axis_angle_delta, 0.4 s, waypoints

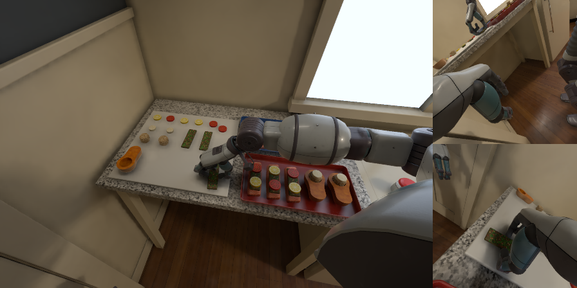R 509 -205 913, 1 0 -100, 54 84 0, 19, tips 24 30 133, 25 85 135, 8 54 86. L 271 244 786, 5 -7 -100, -49 87 -8, 35, tips 22 -30 153, 30 -85 155, 6 -86 154. Base. Head -25 46. Camera 113 -34 1541, 63 -29 -72, -42 -91 0

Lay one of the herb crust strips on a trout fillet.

right position: 0.7 -1.1 5.4; rotation: -0.72 -0.66 0.21 0.1; gripper: 1.6; thumb: 0.0 0.2 0.0; index: 0.0 -0.3 0.0; middle: 0.0 0.0 0.0
left position: 0.0 0.0 0.0; gripper: 3.5; thumb: 0.0 0.0 0.0; index: 0.1 -0.1 -0.1; middle: 0.0 0.0 0.0
base: 0.0 0.0 0.0
head: 0.1 0.0
